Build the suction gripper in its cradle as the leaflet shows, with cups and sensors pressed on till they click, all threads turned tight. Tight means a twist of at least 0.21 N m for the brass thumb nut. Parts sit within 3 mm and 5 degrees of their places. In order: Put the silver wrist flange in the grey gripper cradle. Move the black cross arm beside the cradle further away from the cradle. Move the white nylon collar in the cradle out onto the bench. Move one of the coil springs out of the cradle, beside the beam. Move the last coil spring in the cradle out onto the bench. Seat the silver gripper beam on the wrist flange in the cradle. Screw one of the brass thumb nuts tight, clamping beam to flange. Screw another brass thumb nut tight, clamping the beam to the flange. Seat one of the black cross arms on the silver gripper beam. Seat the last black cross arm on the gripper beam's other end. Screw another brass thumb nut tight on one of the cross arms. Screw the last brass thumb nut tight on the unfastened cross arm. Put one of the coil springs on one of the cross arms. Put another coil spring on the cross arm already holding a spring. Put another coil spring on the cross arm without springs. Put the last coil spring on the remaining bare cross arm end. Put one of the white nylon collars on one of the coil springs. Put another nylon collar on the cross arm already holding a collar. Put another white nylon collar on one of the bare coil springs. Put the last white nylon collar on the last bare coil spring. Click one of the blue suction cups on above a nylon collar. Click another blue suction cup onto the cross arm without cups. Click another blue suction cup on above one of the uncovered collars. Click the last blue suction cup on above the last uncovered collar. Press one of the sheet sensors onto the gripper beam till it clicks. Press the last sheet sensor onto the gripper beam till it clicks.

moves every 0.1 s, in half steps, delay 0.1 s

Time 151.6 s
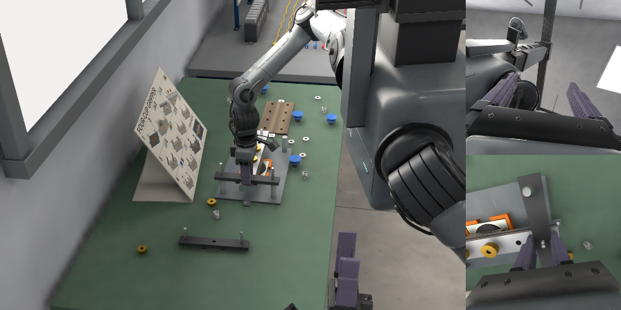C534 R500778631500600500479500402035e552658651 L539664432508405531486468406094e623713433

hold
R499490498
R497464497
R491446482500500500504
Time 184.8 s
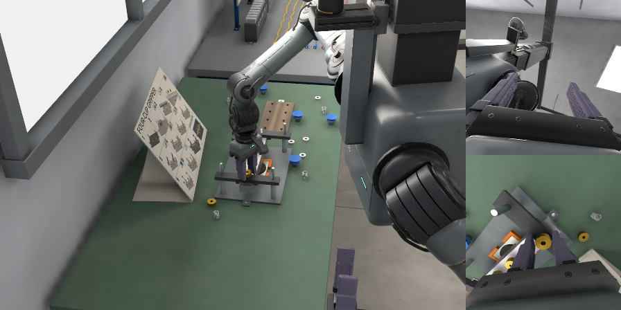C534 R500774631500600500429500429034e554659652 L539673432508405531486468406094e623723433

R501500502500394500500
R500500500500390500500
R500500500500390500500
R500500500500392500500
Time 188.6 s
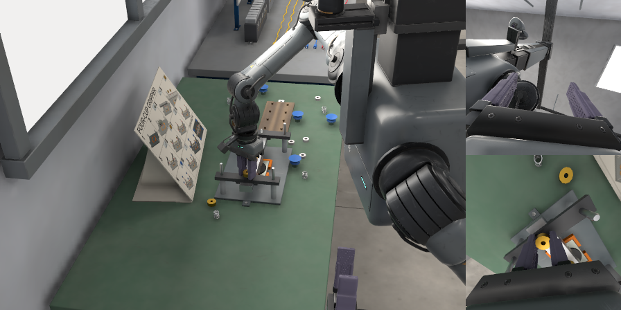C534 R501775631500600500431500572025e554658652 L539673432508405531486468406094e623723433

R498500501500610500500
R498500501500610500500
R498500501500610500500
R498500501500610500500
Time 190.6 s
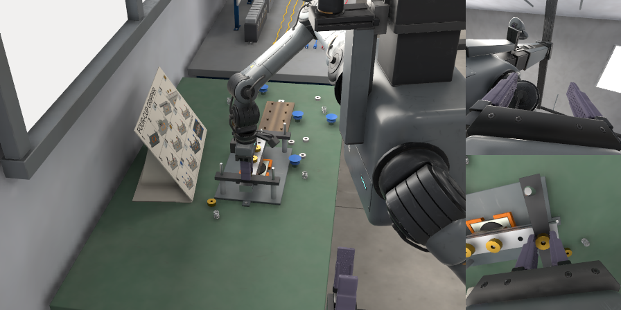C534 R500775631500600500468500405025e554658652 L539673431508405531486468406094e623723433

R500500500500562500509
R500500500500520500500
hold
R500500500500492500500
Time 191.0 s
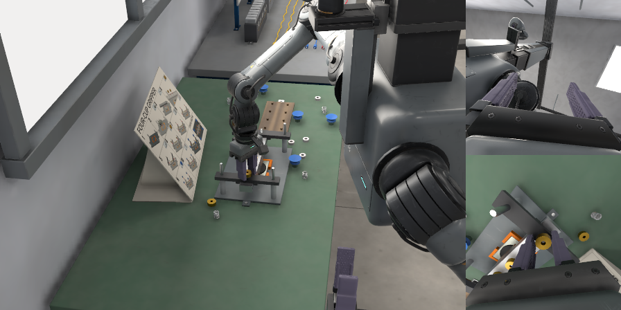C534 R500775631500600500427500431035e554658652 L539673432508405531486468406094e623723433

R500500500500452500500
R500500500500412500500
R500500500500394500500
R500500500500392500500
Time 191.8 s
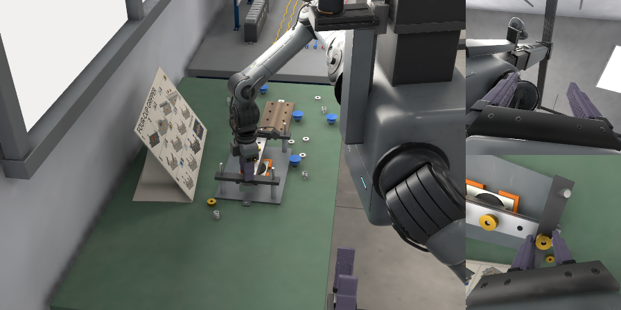C534 R500775631500600500538500407034e554658652 L539673432508405531486468406094e623723433

R500500500500390500500
R500500500501390502500
R500500500501390502500
R500500500500392500500
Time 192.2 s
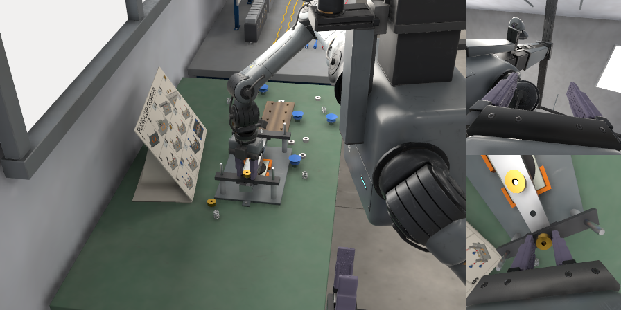C534 R500775631500600500594500467034e554658652 L539673432508405531486468406094e623723433

R500500500500392500500
R500500500500390500500
R500500500502390499500
R500500500500392500500
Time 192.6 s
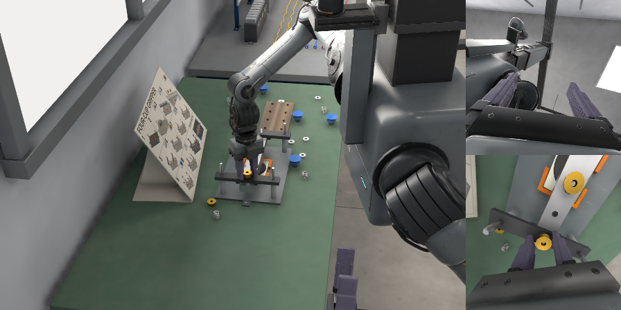C534 R500775631500600500587500549034e554658652 L539673432508405531486468406094e623723433

R500500500500392500500
R500500500501390502500
R500500500500390500500
R500500500500392500500
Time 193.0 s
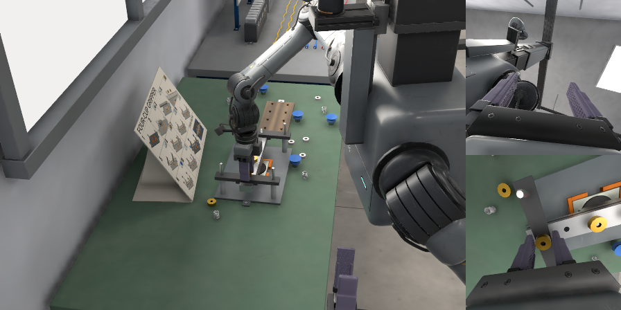C534 R500775631500600500521500598034e553658652 L539673432508405531486468406094e623723433

R500500500500392500500
R500500500500390500500
R500500500500390500500
R500500500500390500500
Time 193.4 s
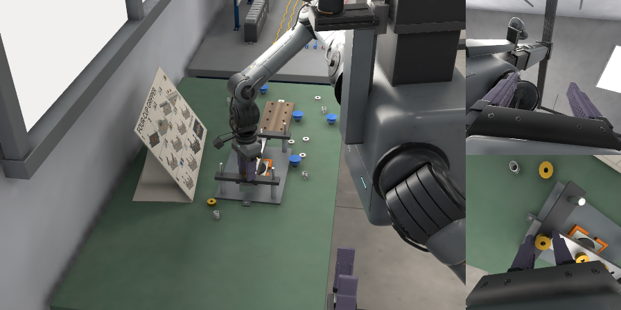C534 R500775631500600500441500581034e553658652 L539673432508405531486468406094e623723433

R500500500500390500500
R500500500500398500466
R500500500500438500500
hold
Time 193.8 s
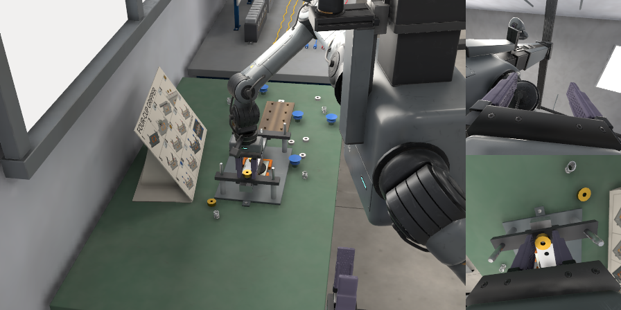C534 R500775631499600500401499511034e554658652 L539673432508405531486468406094e623723433

R500500500500498500500
hold
hold
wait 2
R500500500500546500500
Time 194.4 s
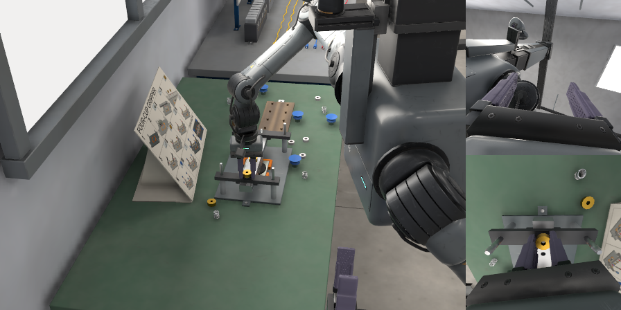C534 R500775631500600500400500503025e554658652 L539673432508405531486468406094e623723433

R500500500500594500500
R500500500500608500500
R500500500500610500500
R500500500500610500500
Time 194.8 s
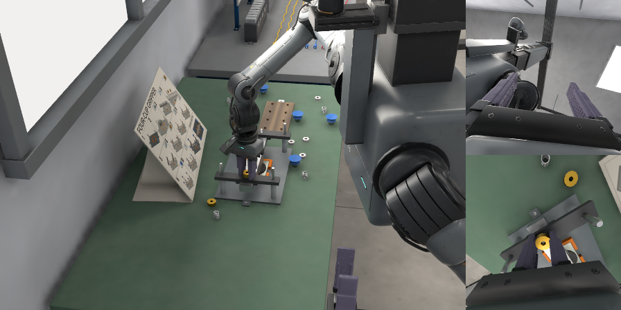C534 R500775631500600500423499564025e553658652 L539673432508405531486468406094e623723433

R500500500500608500500
R500500500500608500500
R500500500500610500500
R500500500498610501500
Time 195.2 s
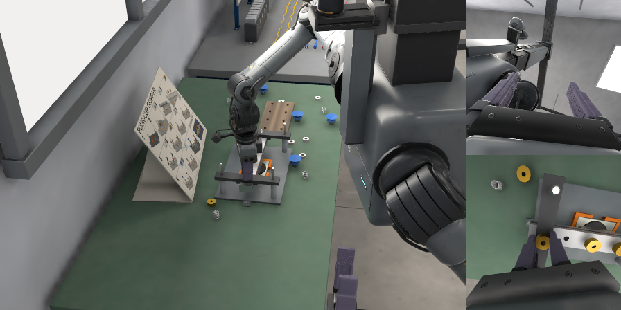C534 R501775631500600501497499600025e553658652 L539673432508405531486468406094e623723433

R500500500498610501500
R500500500500610500500
R498500501500608500500
R498500501500608500500
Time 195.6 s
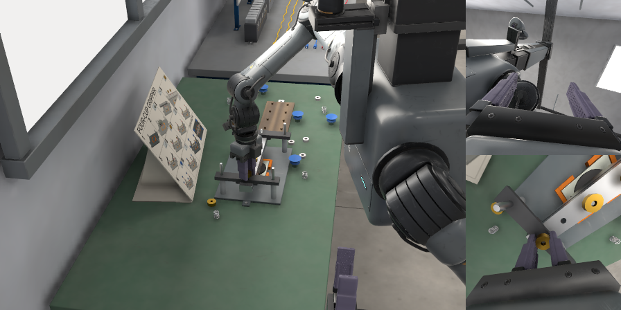C534 R501775631500600500573500568025e553658652 L539673432508405531486468406094e623723433

R498500501500610500500
R501500502500610500500
R501500502500610500500
R501500502500610500500
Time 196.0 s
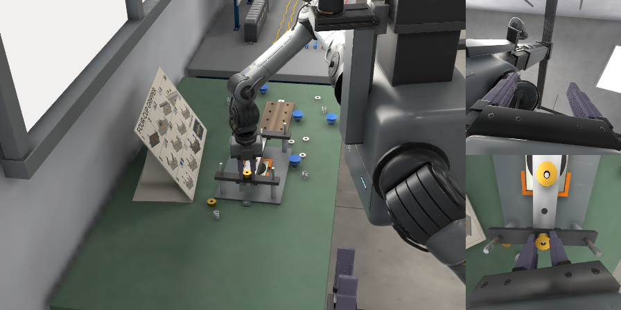C534 R500775631500600500600500490025e553658652 L539673431508405531486468406094e623723433

R501498502500608500500
R501498502500608500500
R501498502500610500500
R501498502500610500500
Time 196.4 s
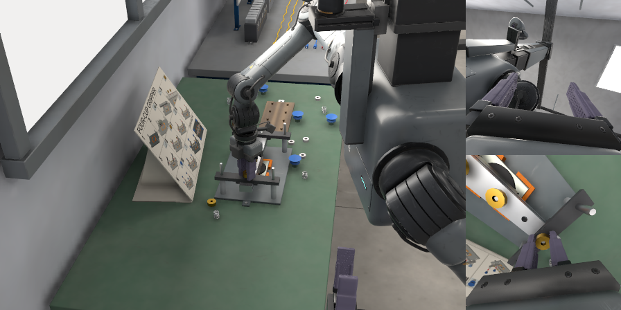C534 R500775631500600500559500419025e553658652 L539673431508405531486468406094e623723433

R501498502500610500500
R500498500500610500500
R500498500500610500500
R500498500500608500500
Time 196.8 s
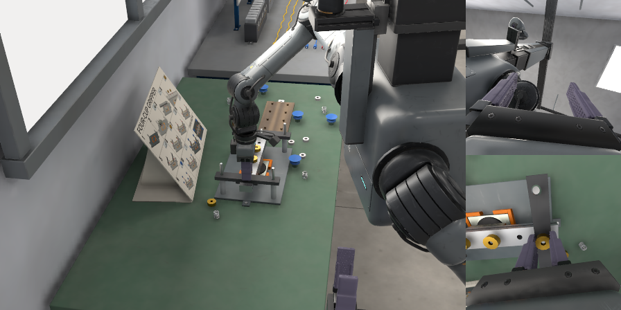C534 R500775631500600500478500402025e553658652 L539673432508405531486468406094e623723433

R500498500500600500510
R500498500500562500509
R500498500500522500500
hold
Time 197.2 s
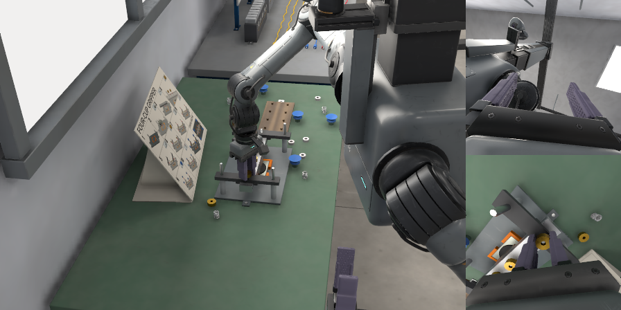C534 R500775631500600500428500431025e553658652 L539673432508405531486468406094e623723433

hold
hold
R500500500500492500500
R500500500500454500500
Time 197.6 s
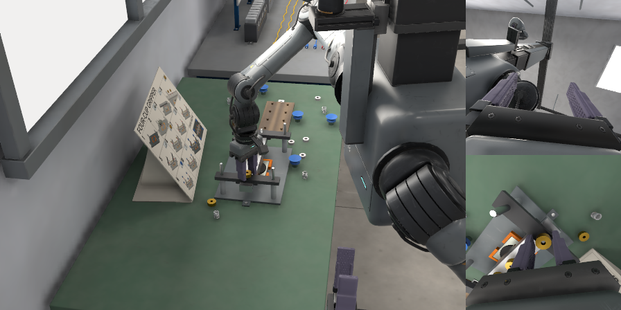C534 R500775631500600500428500431034e553658652 L539673432508405531486468406094e623723433

R500500500500412500500
R500500500500394500500
R501500502500392500500
R501500502500392500500
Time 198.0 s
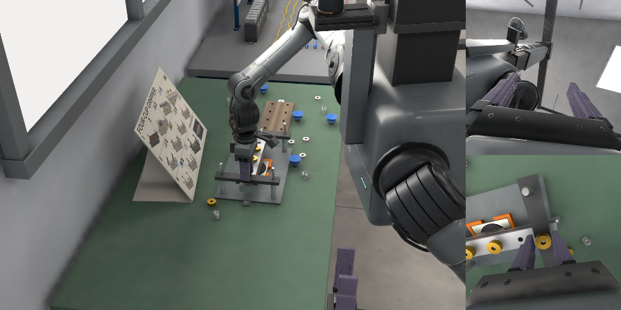C534 R500775631500600500485500401034e553658652 L539673432508405531486468406094e623723433

R500500500500390500500
R499500498500390500500
R500500500501392502500
R500500500501392502500
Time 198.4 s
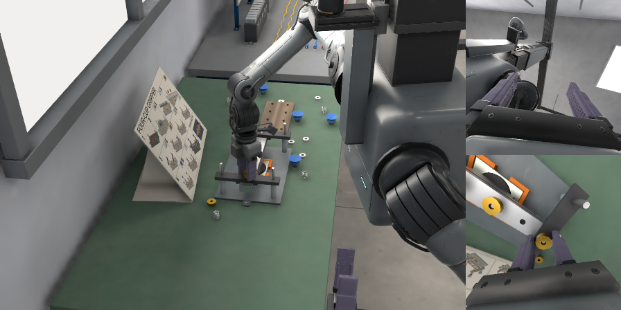C534 R500775631500600500564500423034e553658652 L539673432508405531486468406094e623723433

R500500500502392499500
R500500500500392500500
R500500500500390500500
R501500502500392500500
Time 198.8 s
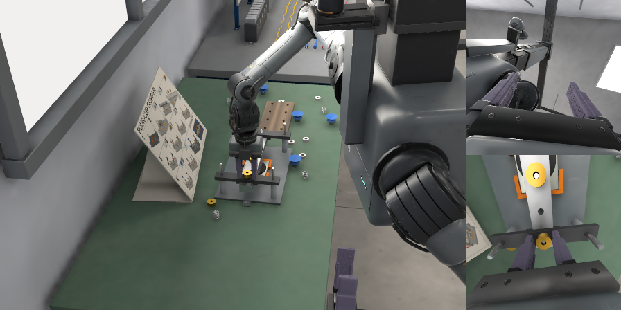C534 R500775631500600500600500497034e553657652 L539673432508405531486468406094e623723433

R500500500500392500500
R500500500500392500500
R499500498500392500500
R500500500500392500500
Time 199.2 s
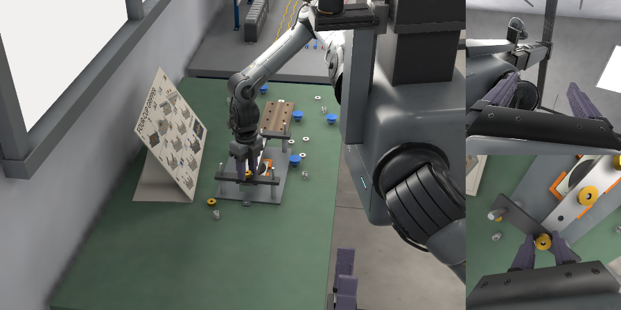C534 R500775631500600500569500572034e553657652 L539673432508405531486468406094e623723433

R500500500500390500500
R500500500500390500500
R500500500500392500500
R500500500500392500500
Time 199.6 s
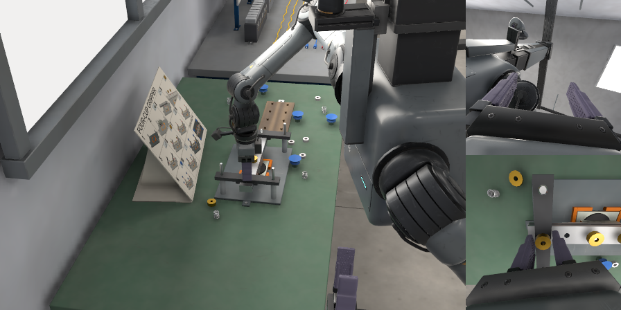C534 R500775631500600500492500600034e553658652 L539673432508405531486468406094e623723433

R500500500500400500466
R500500500500438500500
hold
hold
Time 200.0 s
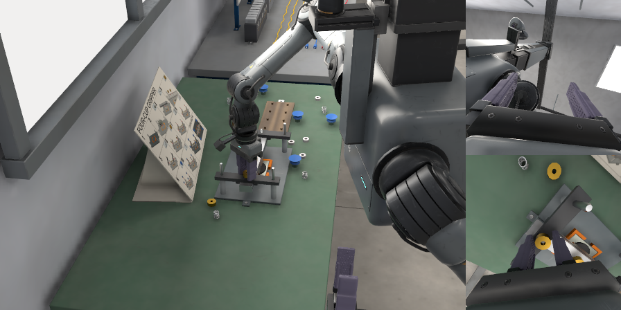C534 R500775631500600500438500578034e553658652 L539673432508405531486468406094e623723433

R500500500500500500500
hold
R500500500500508500500
R500500500500548500500
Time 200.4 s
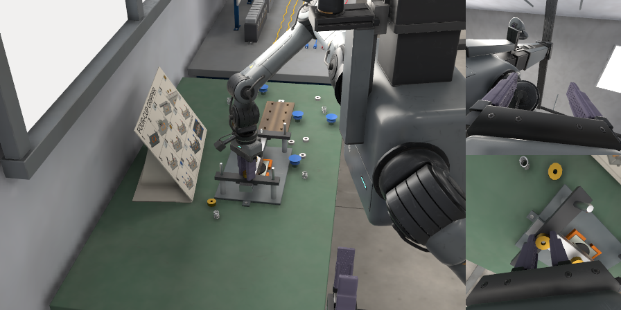C534 R500775631500600500438500579026e553658652 L539673432508405531486468406094e623723433

R500500500500588500500
R500500500500606500500
R500500500500610500500
R500500500500610500500
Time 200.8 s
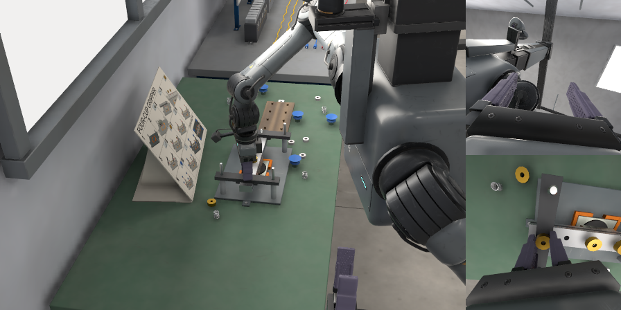C534 R500775631500600500500500600026e553658652 L539673432508405531486468406094e623723433

R500500500500608500500
R500500500500608500500
R500500500500610500500
R500500500500610500500
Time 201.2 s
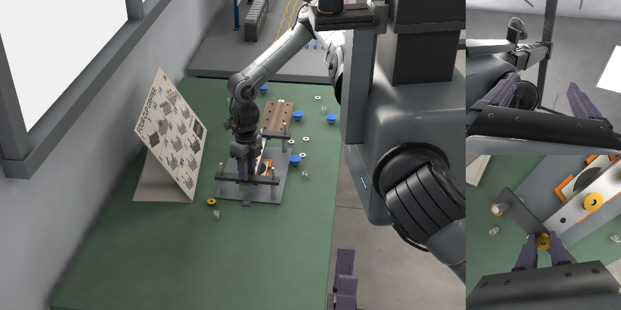C534 R500775631500600500575500566026e553658652 L539673432508405531486468406094e623723433

R500500500500610500500
R500500500500608500500
R500500500500608500500
R500500500500610500500
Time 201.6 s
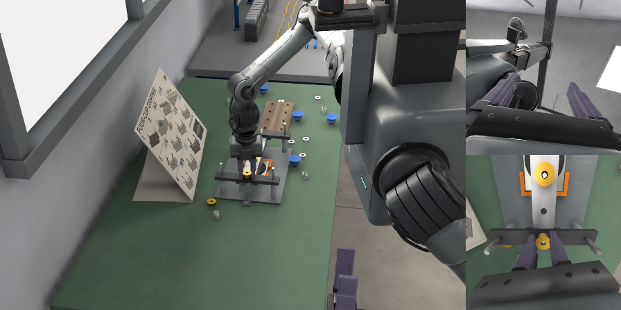C534 R500775631500600500599500488026e553658652 L539673432508405531486468406094e623723433

R500500500500610500500
R500500500500610500500
R500500500500606500500
R500500500500586500500
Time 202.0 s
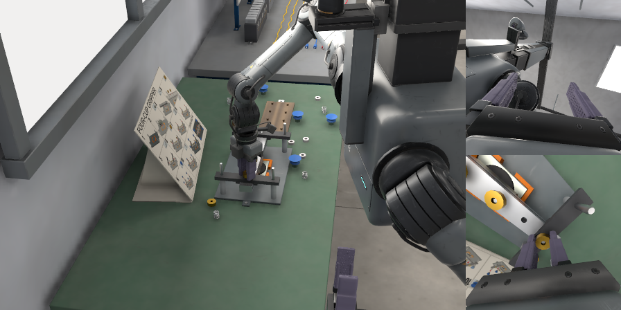C534 R500775631500600500557500418026e553657652 L539673432508405531486468406094e623723433

R500498500500562500500
R500498500500534500500
hold
hold
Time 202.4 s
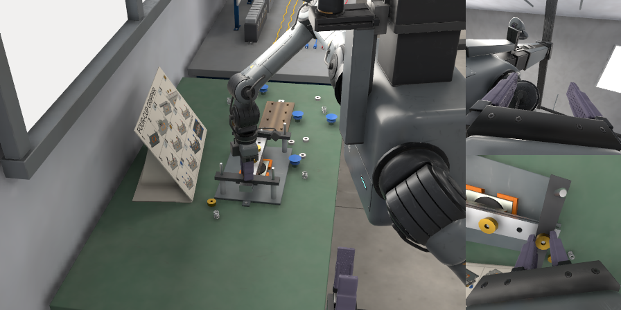C534 R500775631500600500522500403026e553657652 L539673432508405531486468406094e623723433

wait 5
R500496500500502500510
R500496500500502500508
hold
hold
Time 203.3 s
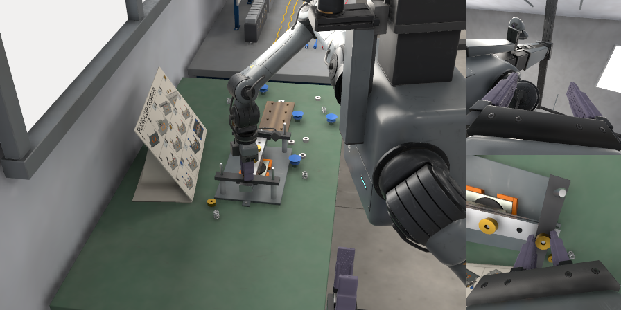C534 R500775631500600500522500402035e553657652 L539673432508405531486468406094e623723433

hold
hold
R500484500500498500500
R498456501
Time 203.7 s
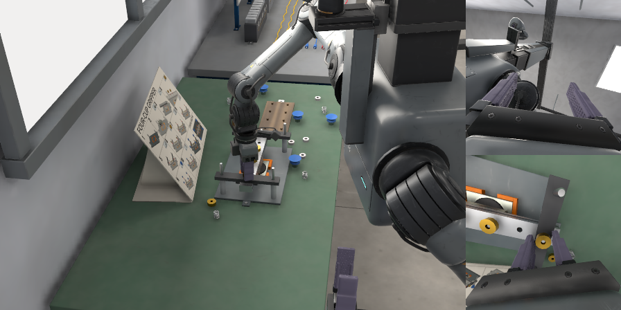C534 R501774631500600500521500402034e553657652 L539673432508405531486468406094e623723433

R485442497500476500500
R463450486502436499500
R448466478502408499500
R443484477500398500500
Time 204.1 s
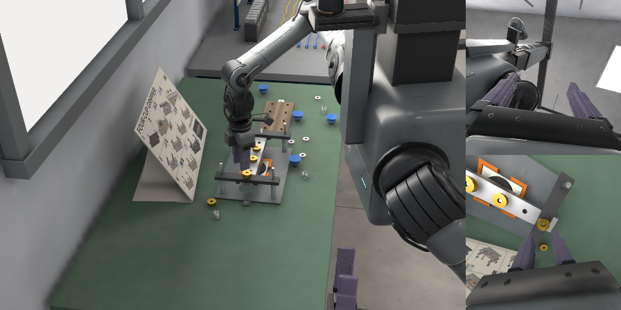C534 R495763629500600500552501415034e554653652 L539673432508405531486468406094e623723433

R442498480500398500500
R442506480500398500500
R443520477500396500500
R443542477502398499500e447568473
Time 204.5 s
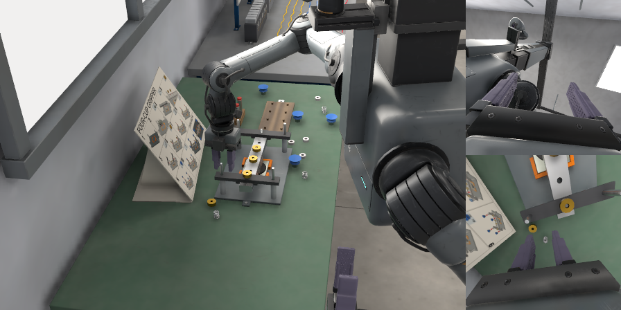C534 R482763624500600499597500478034e548668650 L539673432508405531486468406094e623723433

R454570481502416499500e450558471
R470596488501448502500
R489600496501476502500
R499580498
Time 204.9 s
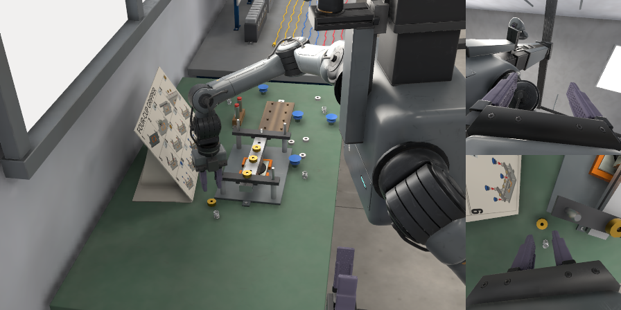C534 R473780621501600500595499530034e538683644 L538673432508405531486468406094e623722433

R500548500501498502500
R500520503
R500504503
R501500502
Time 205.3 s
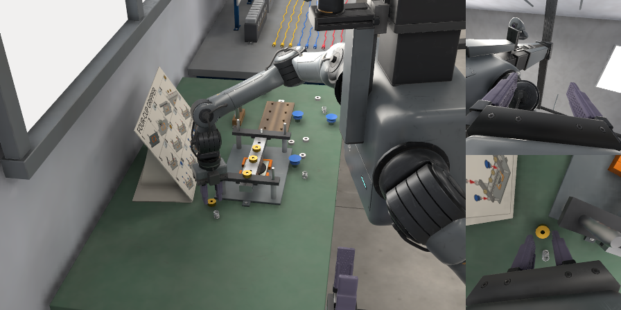C534 R473789621500600500595500533034e536689641 L539673432508405531486468406094e623722433

hold
R500508500
R500524503
R500528503499500498466
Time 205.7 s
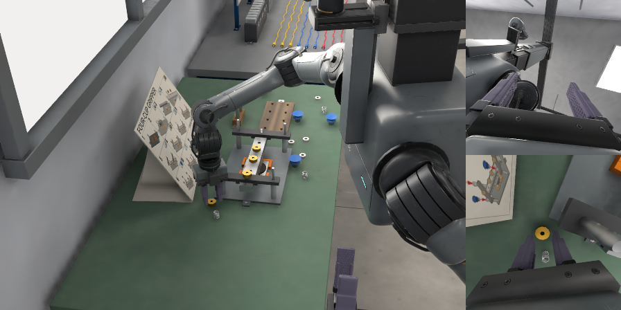C534 R473790621500600500595500532034e536689641 L539673432508405531486468406094e623722433

hold
hold
R500500500
hold
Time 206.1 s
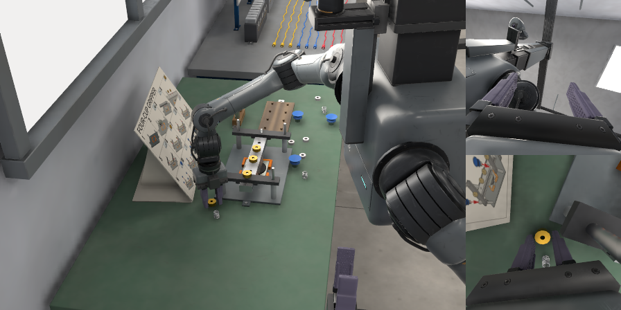C534 R473793621501600500595500532033e536691639 L539673432508405531486468406094e623722433

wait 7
R502502499
R502504499
hold
hold
R499474496
R491448486
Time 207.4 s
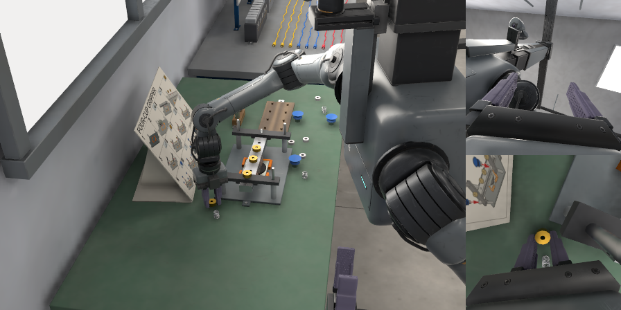C534 R473793621500600500595500532027e536691639 L539673432508405531486468406094e623722433

R464450462
R445470439
R453504443500500500500
R476528468
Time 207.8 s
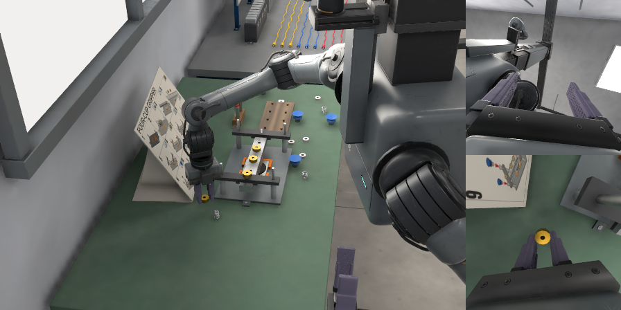C534 R466784613500600500595500532027e530691637 L539673432508405531486468406094e623723433

R492524491
hold
hold
hold
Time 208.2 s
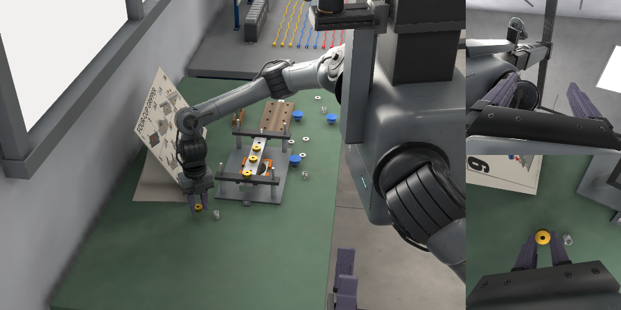C534 R463788609500600500595500532027e527695633 L539673432508405531486468406094e623722433

R500512500
R500522500
R500524500
R498520501
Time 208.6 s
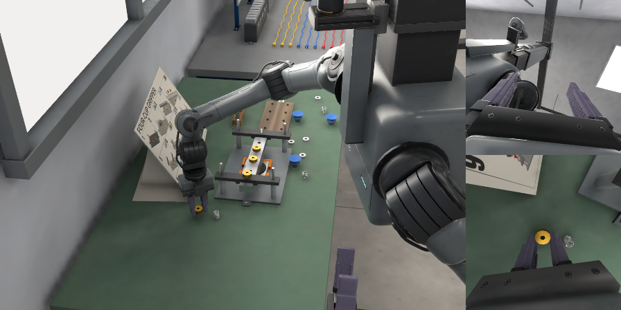C534 R463791609501600500595500532027e527696633 L539673432508405531486468406094e623722433

R498512501
hold
hold
R500500500
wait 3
R500500500500500500510
R500500500500500500507
hold
hold
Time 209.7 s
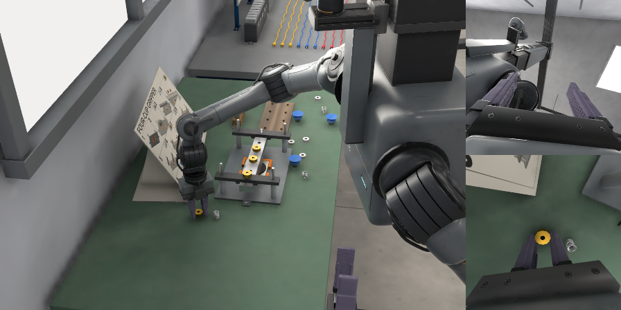C534 R463793609500600500595500532027e527697632 L539673432508405531486468406094e623722433

hold
hold
R498494501500500500506
R498480507
